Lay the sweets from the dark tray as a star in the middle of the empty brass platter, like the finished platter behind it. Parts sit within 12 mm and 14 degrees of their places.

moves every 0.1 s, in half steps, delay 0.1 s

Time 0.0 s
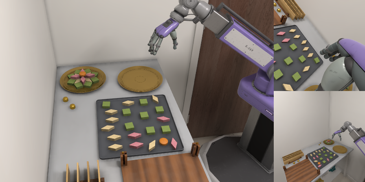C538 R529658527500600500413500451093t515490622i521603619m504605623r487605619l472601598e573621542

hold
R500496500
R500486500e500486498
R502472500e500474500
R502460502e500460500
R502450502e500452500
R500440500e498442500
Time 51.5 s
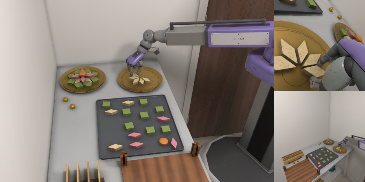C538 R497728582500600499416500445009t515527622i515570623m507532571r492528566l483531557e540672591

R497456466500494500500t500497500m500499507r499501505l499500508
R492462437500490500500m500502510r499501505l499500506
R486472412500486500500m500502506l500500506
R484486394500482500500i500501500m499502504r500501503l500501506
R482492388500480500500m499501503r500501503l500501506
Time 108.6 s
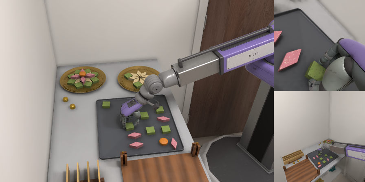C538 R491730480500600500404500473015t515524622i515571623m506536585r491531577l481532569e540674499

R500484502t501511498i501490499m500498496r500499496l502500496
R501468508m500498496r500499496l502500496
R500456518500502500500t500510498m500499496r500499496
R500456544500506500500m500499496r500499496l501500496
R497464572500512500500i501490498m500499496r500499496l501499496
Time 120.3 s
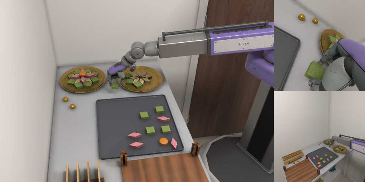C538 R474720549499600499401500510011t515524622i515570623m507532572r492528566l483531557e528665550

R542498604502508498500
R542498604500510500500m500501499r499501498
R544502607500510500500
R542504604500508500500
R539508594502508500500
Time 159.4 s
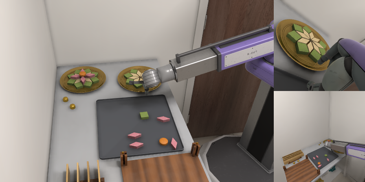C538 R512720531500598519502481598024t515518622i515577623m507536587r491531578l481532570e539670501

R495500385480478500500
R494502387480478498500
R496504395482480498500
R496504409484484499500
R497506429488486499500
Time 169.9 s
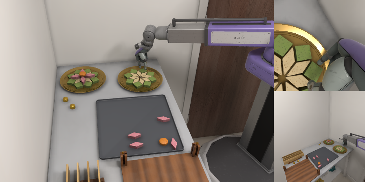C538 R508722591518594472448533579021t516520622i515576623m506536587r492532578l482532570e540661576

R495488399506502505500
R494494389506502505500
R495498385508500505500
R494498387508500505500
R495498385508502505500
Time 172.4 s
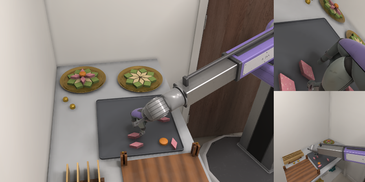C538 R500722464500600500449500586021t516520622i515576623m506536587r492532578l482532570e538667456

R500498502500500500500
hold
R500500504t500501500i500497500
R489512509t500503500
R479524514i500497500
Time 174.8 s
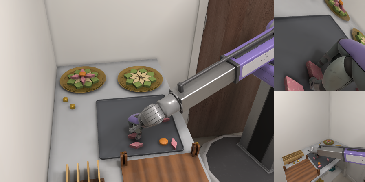C538 R497730466500600500449500586008t515528622i516565622m506536587r492532579l482532570e535675457

R502496502t500503499i500498500m500500499r500499498l500500499
R502490502t501506497i501491498m500498496r500499496l501499497
R502480502t501509497l501499496
R502464504t501509498m500498496r500499496l502499496
R503450512t501509498i501493499m500498496r500499496l502499496
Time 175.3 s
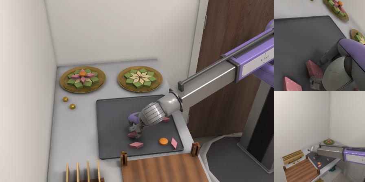C538 R497727466500600500449500586005t515529621i516564622m506535583r492531575l483531566e535672457

R506444539m500498496r500499496l501500496
R512450567i501492499m500499496r500499496l501499496
R515462594m501499496r500499496l501499496
R518476610m501499496r500499496l500500497
R517488614m500499496r500499496
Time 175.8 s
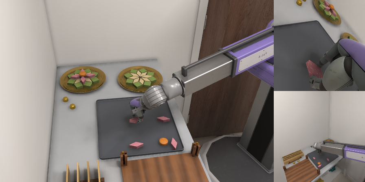C538 R499717483500600500449500586003t515530622i516564623m507532577r492529570l484530560e539663473

R517496614m500499496r500499496l500501499
R519500614m500500496r500500496l500501498
R519498614
R519498614
R519498614m500500497r500500497
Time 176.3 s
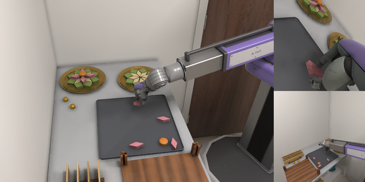C538 R504716512500600500449500586003t515530622i516564622m507532572r492529566l483531557e545662497

R519500616
R517498614
R519498616
R519498614
R519498614
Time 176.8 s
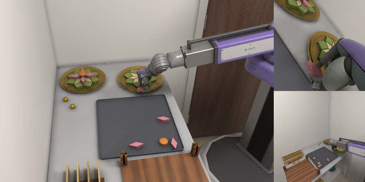C538 R508716540500600500449500586003t515530622i516564622m507532570r492528564l483531556e550662522

R517498614500498500500
R518500612
R520504612
R518508604
R516510590
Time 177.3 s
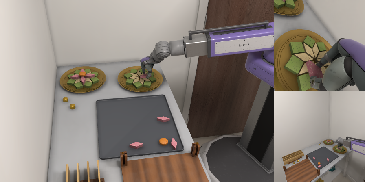C538 R513717568500600499448501585003t515530622i516564622m507532570r492528564l483531556e555662545

R512510567
R508510547
R506506527
hold
hold
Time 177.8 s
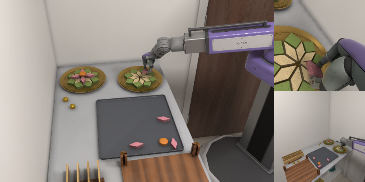C538 R514719579500600499448501585003t515530622i516564622m507532570r492528564l483531556e556664554

hold
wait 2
R500500498
hold
hold
R500498500
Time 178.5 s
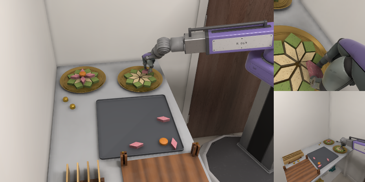C538 R514719578500600500448500586003t515530622i516564622m507532570r492528564l483531556e556664553

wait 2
R500504500
R500512500500498500500
R500522500
R500526502
R500524500
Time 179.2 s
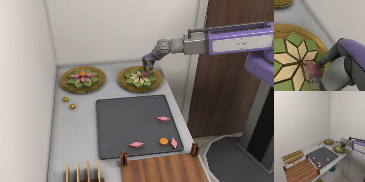C538 R514722578500600500447500585003t515530622i516564622m507532570r492528564l483531556e556666553

R502518500
R502510500
hold
Rt500509497
hold
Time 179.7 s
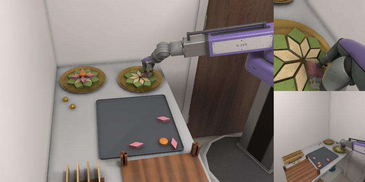C538 R514726579500600500447500585003t515530622i516564622m507532570r492528564l483531556e556670553

hold
R500498500500500502500t500504499i500496500r500500499
Rt501500500i500499500r500500501
Rt501500500i500501500r499500500
Rt501500500r500500499
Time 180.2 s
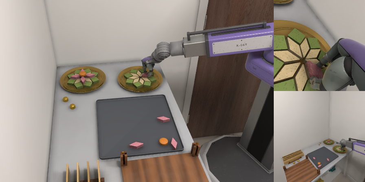C538 R514726579499600500447500585005t515528622i515565623m507532570r492528565l483531556e556670553

Rt500499500i500501500r500500499
Ri500501500
R500486498t500495499i500506500m500500501r500500501
R500474496500498500500t500494500i500507500m500500503r500501506l500500502
R500462480500492500500t500496500m499502510l499500509
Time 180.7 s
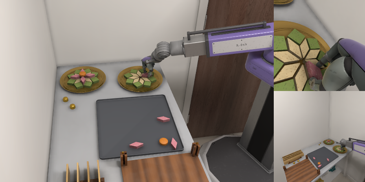C538 R514724578499600500447500585010t515525622i515569623m507532570r492528566l483531557e556669553

R498460460500486500500t500499500m500501507r499502509l500500510
R496468431500476500500m499503511r499502507l499501509
R496480409500466500500r499502506l500501506
R500490390500460500500m500502507
R505496384500460500500
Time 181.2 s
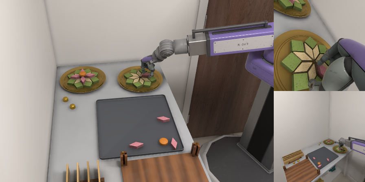C538 R513717561500600500430500571016t515523622i516573623m506535584r491531578l482532569e560662542

R509498378500458500500m500501503l500501502
R511498379498458500500
R515500379498458500500
R517500377498458500500
R521500377498458500500
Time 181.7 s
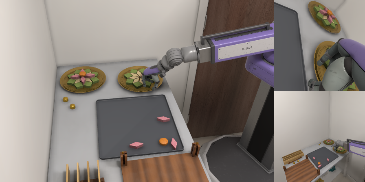C538 R516717530500600501409499542017t515523622i516573623m506536587r491532578l482532570e567662525

R523500380498458500500
R527500382498458500500
R529500380498458500500
R533498383498460500500
R535498383498460500500
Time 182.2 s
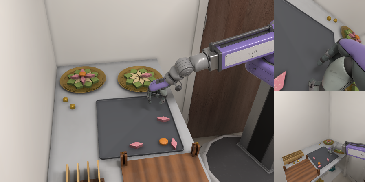C538 R523717501500600501400499508017t515523622i516573623m506536587r491532578l482532570e575662509

R539500383498458500500
R543500383498456500500
R545502388498458498500
R546506390498458498500
R545512402498462498500
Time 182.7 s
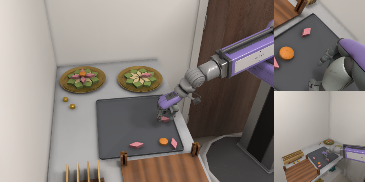C538 R533717472500600501404500473017t515523622i516573623m506536587r491532578l482532570e581662494

R540518417496466500500
R534520437496474500500
R526518456498480500500
R516508477
hold
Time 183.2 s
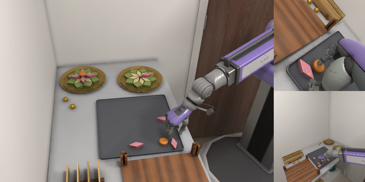C538 R541721457499600501411500454017t515523622i516573623m506536587r491532578l482532570e585665486

R500500502
hold
hold
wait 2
R502498504
hold
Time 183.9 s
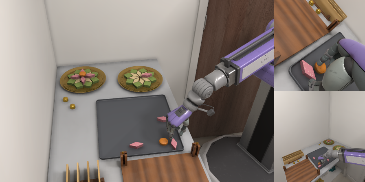C538 R541722457500600500411500454017t515523622i516573623m506536587r491532578l482532570e585666486

hold
hold
R493514489
R486528479
R488534481
R495530491
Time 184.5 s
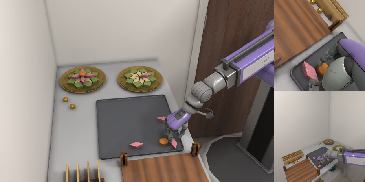C538 R539726455500600500411500454017t515523622i516573623m506536587r491532578l482532570e583669484

R500524500
R502520502
hold
R500502502
hold
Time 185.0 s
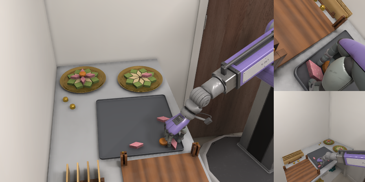C538 R539730454500600500411500454017t515523622i516573623m506536587r491532578l482532570e582673483

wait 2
Rt500503500i500499500
Rt500506500i500495500
Rt500509501i500492500
Rt500509500i500491499
Rt500503500i500497500
hold
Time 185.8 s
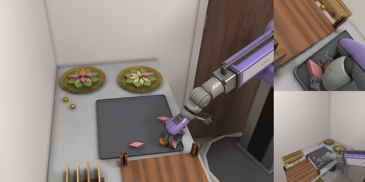C538 R539730454500600500411500454006t515530622i515567623m506536587r491532578l482532570e582673484

R500490500t501506497i501494499m500499497r500499497l501500498
R500480502t501508497i501491498m500498496r500499496l501499496
R499464506m500498496r500499496l502499496
R497452514t500508498i501492499m500498496r500499496l501499496
R488446539500498500500m500498496r500499496l501499496
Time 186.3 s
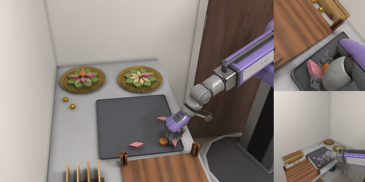C538 R539724455500600500411500454004t515531621i515566623m506534583r491531575l483531565e582668484

R478448566i501492499m500498496r500499496l501499496
R471462594500498500500m500499496r500499496l501500496
R466478607500498500500t501509498m500499496r500499496l501500496
R465490615m501499496r500499496
R463496615500498500500t501509497m501499496r500499496l500500498
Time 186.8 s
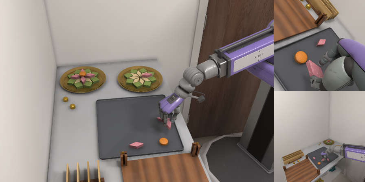C538 R532716477500600500412500452003t515530622i515565623m507532577r492529569l484531559e577661503

R465500615500496500500m500499496r500500496l500500498
R465500615
R467498617m500500497r500500496
R467498613502498500500
R467500615
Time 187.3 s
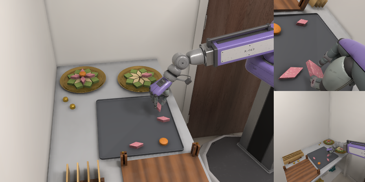C538 R523716506500600499413500450003t515530622i515565623m507531572r492528565l483531556e570661526

R467500613502498500500m500501498
R467498615502498500500
R469498614
R469500616500498500500
R471500616500498500500
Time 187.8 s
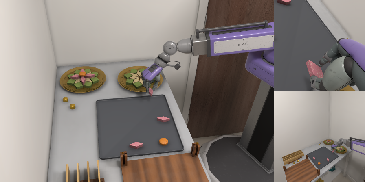C538 R516716531500600500414500449003t515530622i515565623m507532570r492528565l483531556e563662544

R471502616
R471504612502498500500
R472506602
R478510588502498500500
R484510569
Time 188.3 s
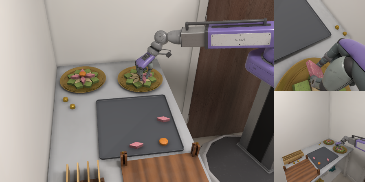C538 R508717559500600500415500447003t515530622i515565623m507532570r492528565l483531556e554663568

R487510549
R494506526
hold
hold
R502498498
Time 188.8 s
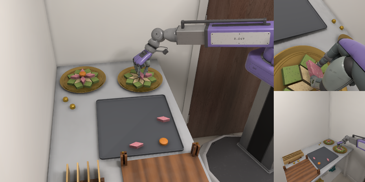C538 R506719567500600500415500447003t515530622i515565623m507532570r492528565l483531556e551665577

hold
R502498500500498500500
hold
R502504498500500500500
R502512498
R502520498
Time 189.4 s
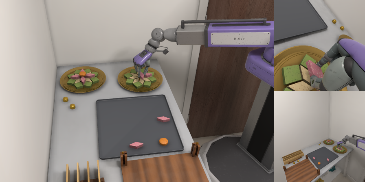C538 R506720567500600500416500446003t515530622i515565623m507532570r492528565l483531556e551665577

R500526500
R500524500
R500518500
R502510498
hold
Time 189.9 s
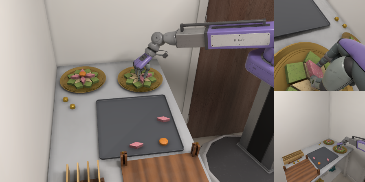C538 R506725567500600500416500447003t515530622i515565623m507532570r492528565l483531556e551670577

hold
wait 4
R500498498
hold
hold
hold
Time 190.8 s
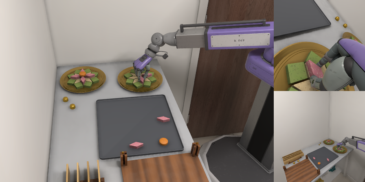C538 R506726567500600500415500447003t515530622i515565623m507532570r492528565l483531556e551670577

Rt501504499i500497500r500500499
Rt500501500i500501500r500500501l501500500
Rt500499500r499500500l500500499
Rr500500499l499500500
Rt500499500i500501500r500500499l500500501
R502496500t500499500l500500501
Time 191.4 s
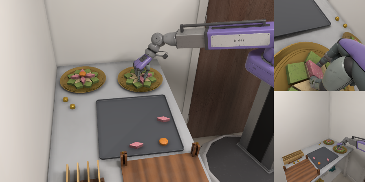C538 R506726567500600500415500447006t515529622i515567623m507532570r492528565l483531556e551670577

R502486500t500495500i500505500m500500501r500500501
R502474498t500494500i500505500m500500503r500501506l500500506
R506464482500496500500t500496500m499502511l500499507
R513460463500492500500t500498500m499501507l500501507
R522466434500486500500m499503511r500501503l500501505
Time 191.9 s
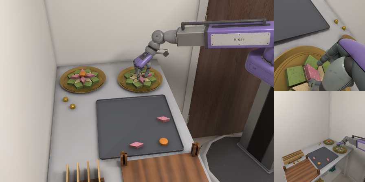C538 R507720564500600500417500445014t515523622i515572623m506533578r492529571l483530562e552665574

R530480412500482500500r500501503
R536490397500478500500m500503507r500501503
R538494393500476500500m500501503r499501503l500501502
R539498387498476500500m500501502r499501503l500501502
R539498387498476500500r499501503l500501505
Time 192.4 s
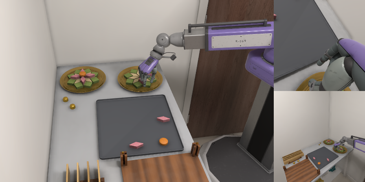C538 R515717542500600501427500432016t515523622i515573623m506536586r491531575l482531566e557662560

R538500389498476500500
R538500391498476500500r500500501l500501502
R538502391498476498500l500501502
R538506391498476498500
R535512401498478500500
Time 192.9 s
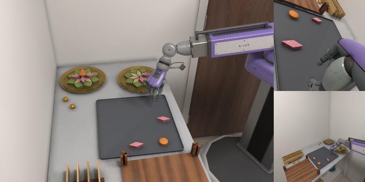C538 R525717512500600501444501417016t515523622i515573623m506536586r491531579l482533570e562662536

R530518412498480500500l500500501
R522518434498486500500
R514514453498490500500
R508508477
hold
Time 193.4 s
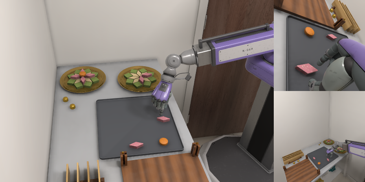C538 R530721496500600500454500411016t515523622i515573623m506536586r491531579l482532570e564666525

R502500502500500500500
hold
R500498502
R501506494
R502520480
R502532476
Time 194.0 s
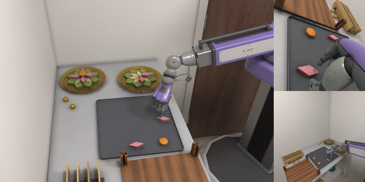C538 R531723494500600500454500411016t515523622i515573623m506536586r491531579l482532570e564667524

R501532486
R500530496
R500522502
R502514502
R502506502
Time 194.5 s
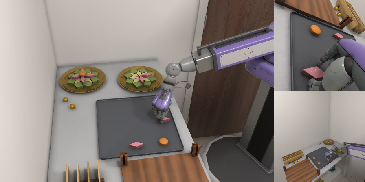C538 R531730493500600500454500411016t515523622i515573623m506536586r491531579l482532570e564673522

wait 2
Rt500502500
Rt500505500i499497500
Rt500508500i500493500
Rt500504500i500491499
Rt500504500i500495500
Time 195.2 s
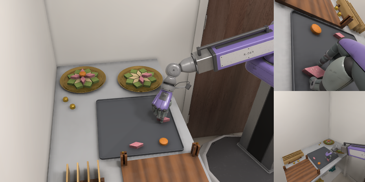C538 R531730493500600500454500411009t515528622i515568623m506536586r491531579l482532570e564673522

R500498500t500501500i500499500
R500492500t501506498i501497500m500499499r500499497l501500499
R500482502t501509497i501492499m500498496r500499496l501499496
R500466504l502499496
R497452512t501509497i501490498m500498496r500499496l502499496
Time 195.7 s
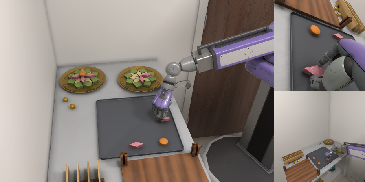C538 R530727493500600500454500411005t515530622i515565623m506535583r491531576l483532567e564670523

R487446535500496500500m500498496r500499496l501499496
R474450560500494500500m500499496r500499496l501499496
R464462585500492500500m501499496r500499496l501499496
R459476599500492500500m501499496r500499496l501500496
R456490604500490500500m500499496r500499496
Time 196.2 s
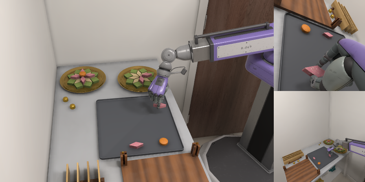C538 R524717508500600500458500409003t515531621i515565623m507533578r491529571l484530560e557662536

R456496604500490500500t500509498m500499496r500499496l500500498
R456500606500490500500m500499496r500499496l500500498
R456498606500492500500
R454498604502492500500m500500497r500500496l500501499
R454498604502490500500
